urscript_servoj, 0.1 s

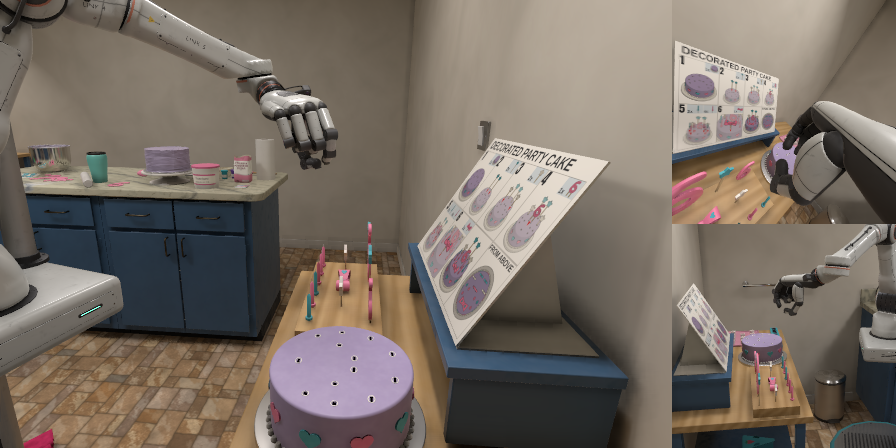R joints -60 18 91 -89 98 88, 536 389 1193, 37 -10 -92, 72 -60 36, 9, tips 24 44 154, 25 88 156, 9 62 105, -14 57 93, -30 55 84. Torso joints 571. Camera 827 -350 1306, -32 91 -28, 94 33 2
servoj([-1.0525, 0.3227, 1.5876, -1.5590, 1.7044, 1.5362])
rq_move(238)
set_thumb([0.024, 0.044, 0.154])
set_index([0.025, 0.088, 0.156])
set_middle([0.009, 0.062, 0.105])
set_ring([-0.014, 0.057, 0.093])
set_little([-0.030, 0.055, 0.084])
set_torso([0.571])

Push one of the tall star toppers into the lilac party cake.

servoj([-1.0261, 0.3824, 1.5308, -1.5363, 1.6243, 1.4054])
set_thumb([0.024, 0.045, 0.154])
set_ring([-0.014, 0.057, 0.094])
